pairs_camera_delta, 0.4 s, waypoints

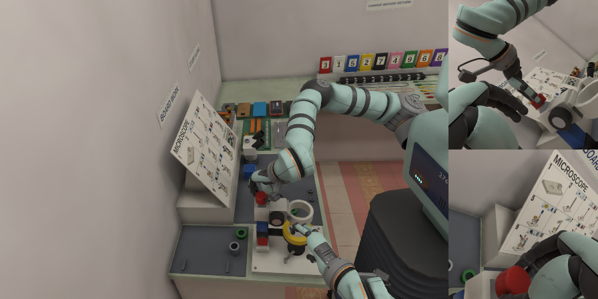R 106 133 798, 10 78 62, -68 -40 61, 30, tips 14 17 105, 18 60 105, 3 60 105. L 189 225 668, -21 28 94, 43 89 -17, 54, tips 12 -6 105, 17 -73 105, 3 -73 105. Base. Camera 1681, -12 -78 -62

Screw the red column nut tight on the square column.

R: position x=+0 y=+0 z=-1 rotation rx=+0.0 ry=-2.2 rz=-1.3 grip=-2 thumb thumb_x=+0 thumb_y=+0 thumb_z=+0 index index_x=+0 index_y=+0 index_z=+0 middle middle_x=+0 middle_y=-1 middle_z=+0 | L: position x=+0 y=+0 z=+0 grip=+1 thumb thumb_x=+0 thumb_y=+0 thumb_z=+0 index index_x=+0 index_y=+0 index_z=+0 middle middle_x=+0 middle_y=+0 middle_z=+0 | base forward=+0 left=+0 turn_left=+0.0
